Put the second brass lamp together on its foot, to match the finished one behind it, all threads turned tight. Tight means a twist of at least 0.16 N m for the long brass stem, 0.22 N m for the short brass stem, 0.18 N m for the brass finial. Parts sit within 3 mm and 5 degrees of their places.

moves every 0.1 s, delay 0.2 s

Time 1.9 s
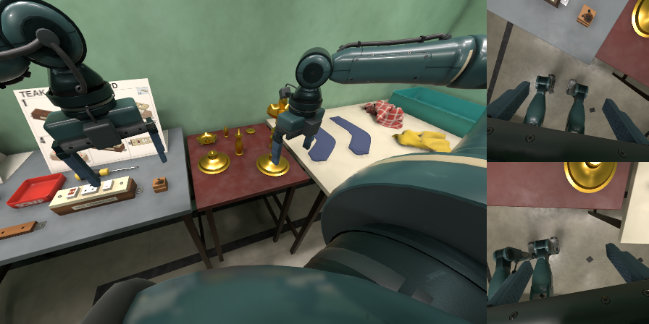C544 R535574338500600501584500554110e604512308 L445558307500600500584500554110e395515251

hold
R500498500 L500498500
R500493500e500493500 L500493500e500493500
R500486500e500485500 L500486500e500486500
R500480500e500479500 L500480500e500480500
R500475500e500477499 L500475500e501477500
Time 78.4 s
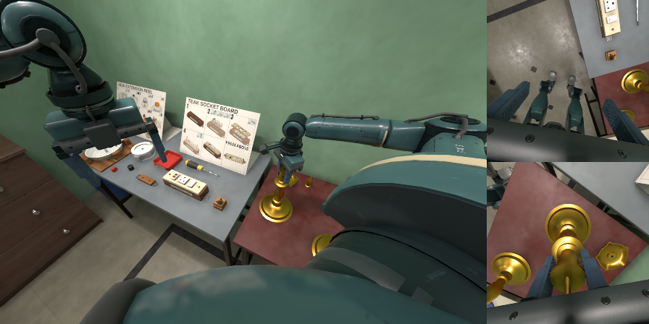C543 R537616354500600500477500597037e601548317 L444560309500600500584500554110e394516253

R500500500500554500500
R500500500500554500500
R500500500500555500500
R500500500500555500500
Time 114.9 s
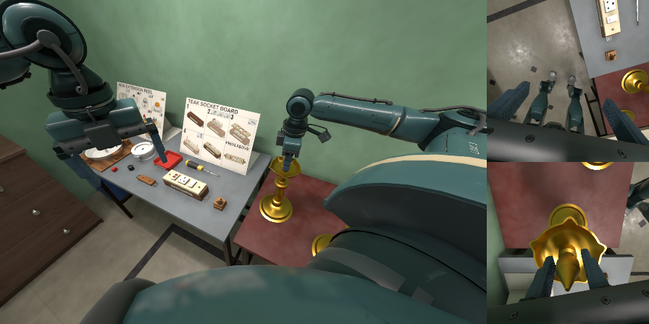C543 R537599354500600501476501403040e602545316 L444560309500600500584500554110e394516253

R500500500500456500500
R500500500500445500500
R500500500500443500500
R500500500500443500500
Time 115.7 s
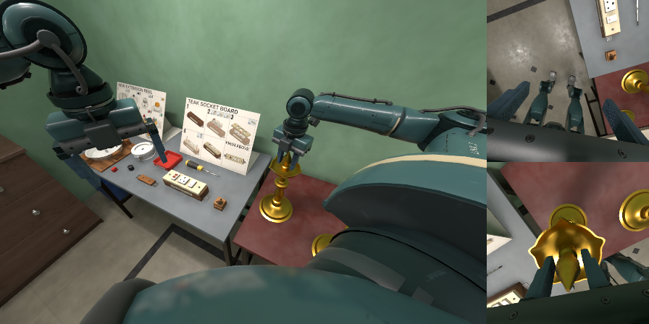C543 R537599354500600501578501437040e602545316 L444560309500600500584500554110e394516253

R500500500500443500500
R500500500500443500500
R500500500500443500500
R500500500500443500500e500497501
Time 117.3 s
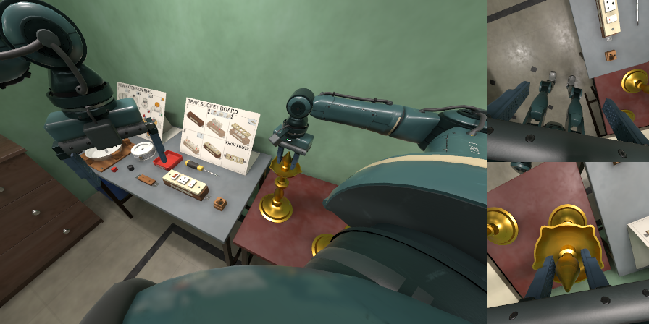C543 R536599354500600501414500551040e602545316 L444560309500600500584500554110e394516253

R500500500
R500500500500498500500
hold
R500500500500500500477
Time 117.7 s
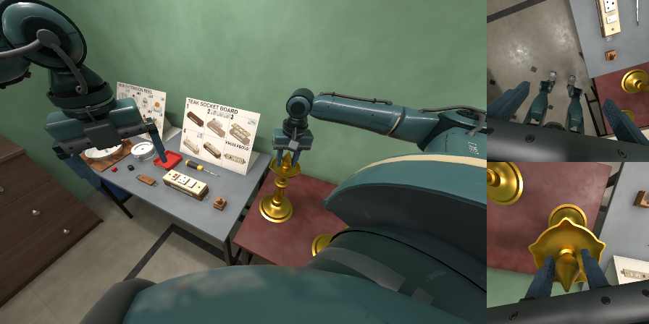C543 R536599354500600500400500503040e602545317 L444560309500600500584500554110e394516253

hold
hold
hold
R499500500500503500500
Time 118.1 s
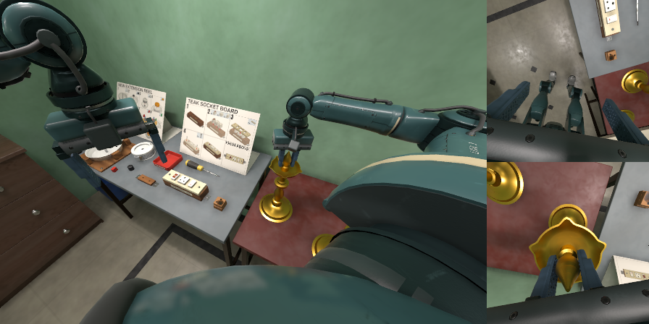C543 R537599354500600500400500503029e602545316 L444560309500600500584500554110e394516253

R500500500500521500500
R500500500500541500500
R499500500500552500500
R499500500500553500500
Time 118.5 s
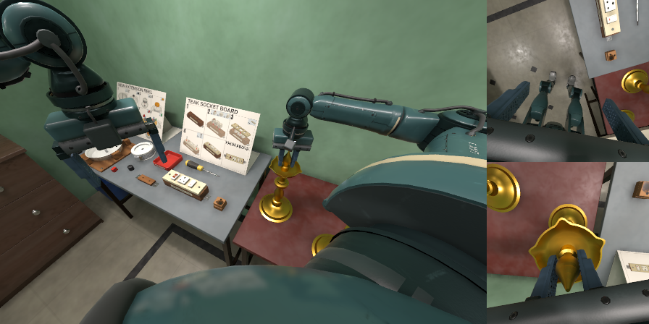C543 R537599354500600500403500522029e602545316 L444560309500600500584500554110e394516253

R499500500500553500500
R500500500500554500500e500496501
R500500500500554500500
R500500500500553500500
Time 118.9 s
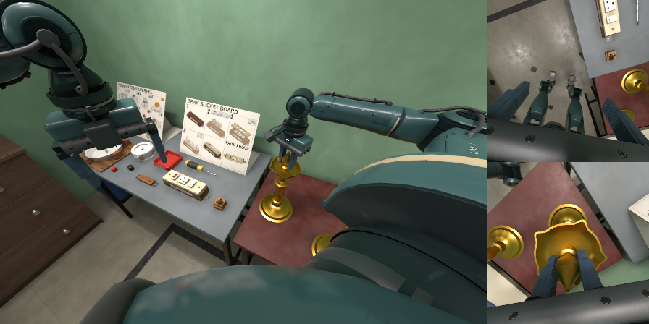C543 R536599354500600500445500584029e602545316 L444560309500600500584500554110e394516253

R499500500500553500500
R499500500500553500500
R500500500500554500500
R500500500500554500500
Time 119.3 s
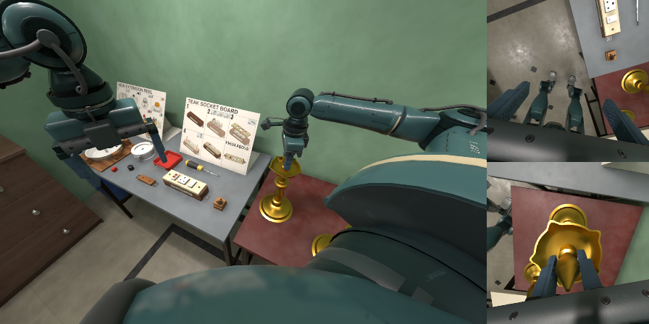C543 R537599354500600500519500598029e602545316 L444560309500600500584500554110e394516253

R500500500500554500500
R499500500500553500500
R499500500500553500500
R500500500500554500500
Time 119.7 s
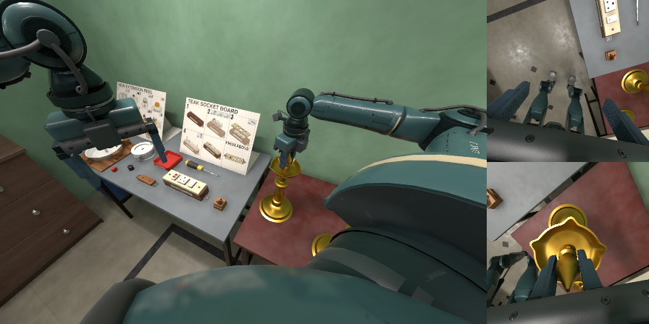C543 R537599354500600501587500549029e602545316 L444560309500600500584500554110e394516253

R500500500500554500500
R500500500500553500500
R499500500500553500500
R499500500500554500500
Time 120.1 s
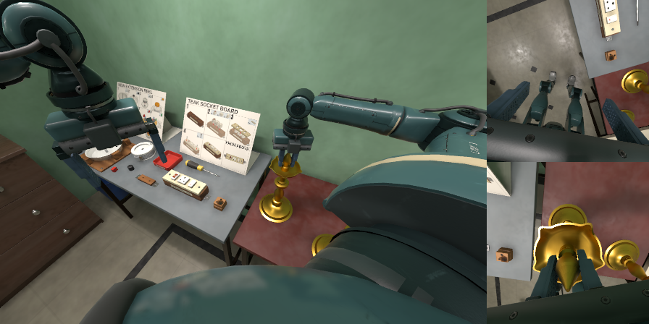C543 R537599354500600501599500483029e602545316 L444560309500600500584500554110e394516253

R499500500500554500500
R499500500500553500500
R500500500500553500500
R500500500500550500500
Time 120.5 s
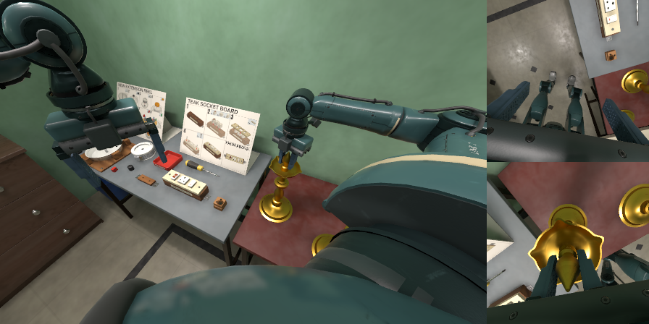C543 R537599354500600501551501414029e602545316 L444560309500600500584500554110e394516253

R499500500500532500500
R499500500500513500500
hold
hold
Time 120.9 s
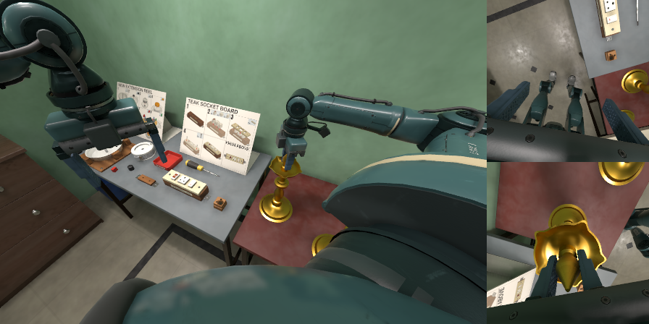C543 R537599354500600501507501400029e602546316 L444560309500600500584500554110e394516253

R499500500500500500540
R499500500500500500540
R500500500500500500537
hold
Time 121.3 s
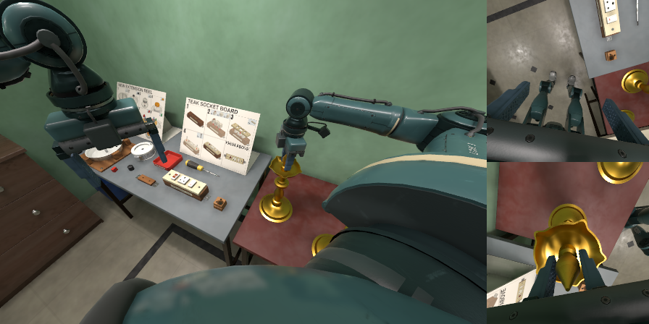C543 R536599354500600501506501400038e602546317 L444560309500600500584500554110e394516253

hold
hold
hold
hold
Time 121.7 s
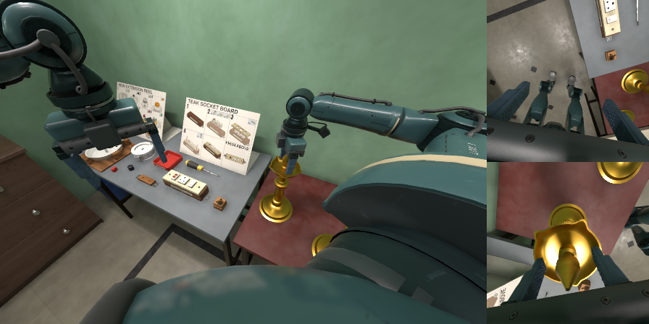C543 R536599354500600501506501400070e602546316 L444560309500600500584500554110e394516253

R500498500500499500500
R500485500500495500500
R500470500500489500500
R500459498500485500500e499491503
R501456493500483500500
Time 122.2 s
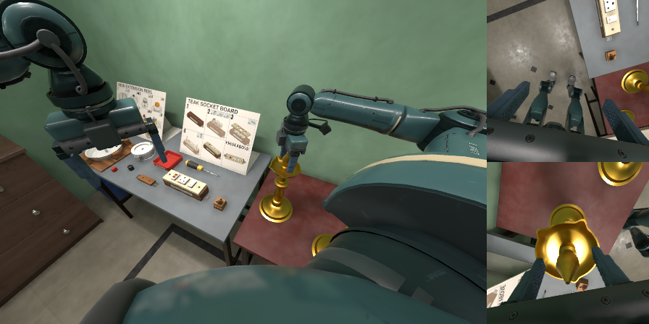C543 R536593354500600501514501401070e602545317 L444560309500600500584500554110e394516253

R502463478500483500500
R504474462500484500500
R505481452500486500500
R505485450499487500500
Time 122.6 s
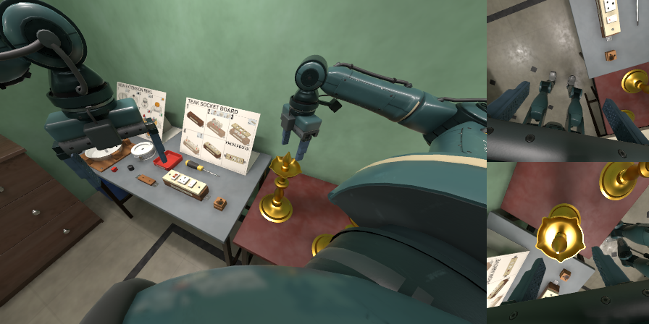C543 R537579348499600501534501406070e602542316 L444560309500600500584500554110e394516253

R504489456499489500500
R503492465499491500500
R502496480
R501498493
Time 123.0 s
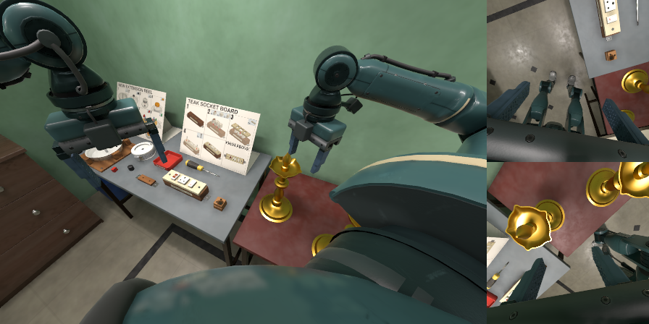C543 R539573327499600501552501415070e609536307 L444560309500600500584500554110e394516253

R500500499
R499500500500500500500
hold
R500500500
hold
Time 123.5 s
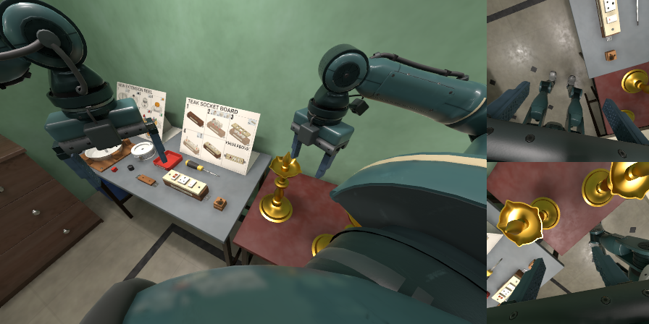C543 R539572325499600501553501415070e610535306 L444560309500600500584500554110e394516253

hold
hold
hold
hold
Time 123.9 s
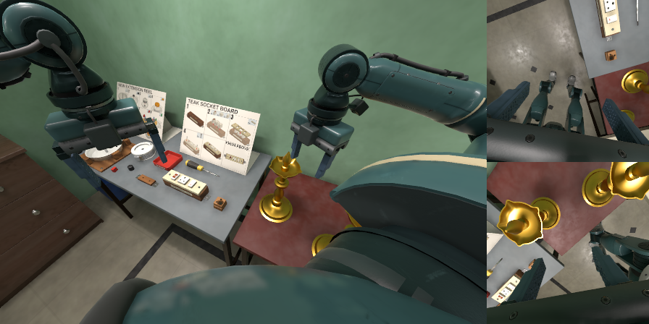C543 R539572325499600501553501415070e610535306 L444560309500600500584500554110e394516253

hold
hold
hold
hold
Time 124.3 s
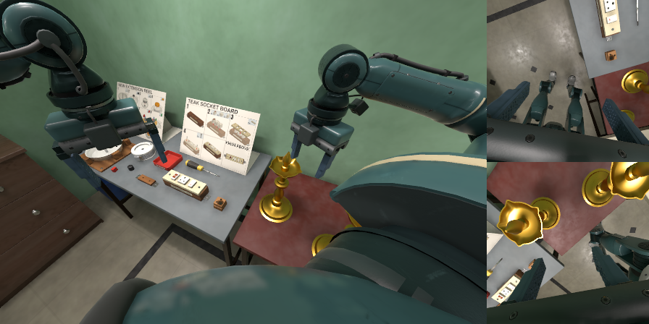C543 R539572325499600501553501415070e610535306 L444560309500600500584500554110e394516253

done
